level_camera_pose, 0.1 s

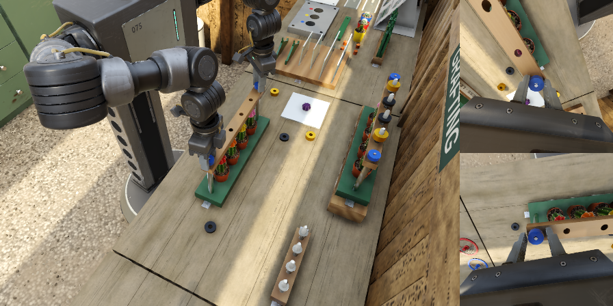R -58 663 512, 0 100 0, 33 0 94, 39. L 91 663 816, 0 100 0, -35 0 94, 28. Camera 847, 0 78 63, 100 0 0
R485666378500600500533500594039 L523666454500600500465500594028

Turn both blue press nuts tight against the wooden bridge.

L523666454500600500465500594000
